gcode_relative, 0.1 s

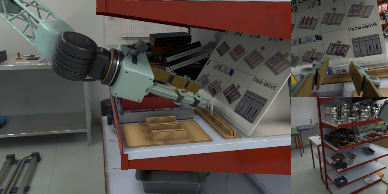R 1012 -662 396, 93 14 -34, 1 -94 -35, 55. Base. Camera 745 -1328 599, 18 94 -29, 98 -18 0

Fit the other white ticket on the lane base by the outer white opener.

G91 G1 X4.7 Y0.5 Z-1.0
